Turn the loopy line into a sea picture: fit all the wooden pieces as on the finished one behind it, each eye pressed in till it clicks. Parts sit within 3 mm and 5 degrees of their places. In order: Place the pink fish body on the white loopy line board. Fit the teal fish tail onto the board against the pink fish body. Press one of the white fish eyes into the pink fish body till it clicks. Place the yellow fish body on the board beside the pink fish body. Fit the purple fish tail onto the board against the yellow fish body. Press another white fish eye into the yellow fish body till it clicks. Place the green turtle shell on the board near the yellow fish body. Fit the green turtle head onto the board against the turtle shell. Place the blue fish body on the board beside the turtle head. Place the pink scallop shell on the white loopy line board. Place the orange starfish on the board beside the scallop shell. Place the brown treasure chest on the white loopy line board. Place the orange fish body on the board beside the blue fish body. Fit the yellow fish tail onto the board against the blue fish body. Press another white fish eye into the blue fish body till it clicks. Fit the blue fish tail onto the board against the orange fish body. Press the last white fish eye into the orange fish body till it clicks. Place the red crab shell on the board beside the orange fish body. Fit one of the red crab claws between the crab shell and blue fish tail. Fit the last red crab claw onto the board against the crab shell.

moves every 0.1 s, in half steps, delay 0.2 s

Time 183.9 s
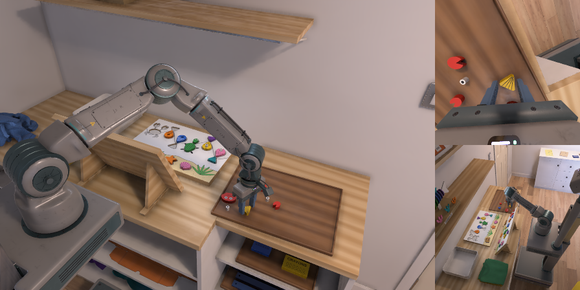C537 R533716438500600500423500437041e465603454

hold
R500498500500500500460
hold
R500500500
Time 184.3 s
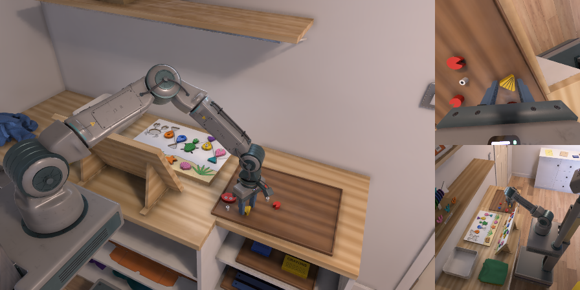C537 R533716438500600500423500437031e465604454

hold
R500500500
R500494500
R499486502
R494468508500496500500
R486454517500488500500
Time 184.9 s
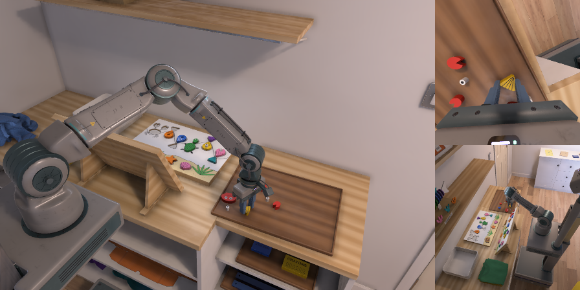C537 R533715438500600500423500437031e465603454

R467450537500470500500
R448456562500452500500e445450527
R433470581500440500500
R426486587498434501500
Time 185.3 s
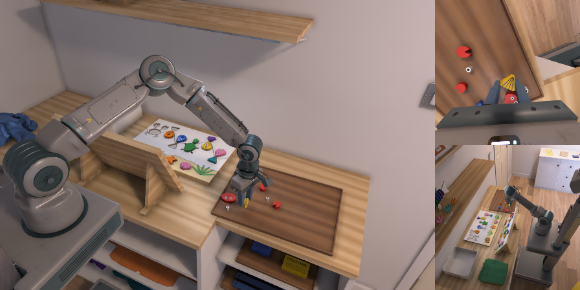C537 R527705446500600500437500422031e458593457

R425496590498432501500
R425498590500430500500
R423500592500430500500
R423500590501432502500e446484523
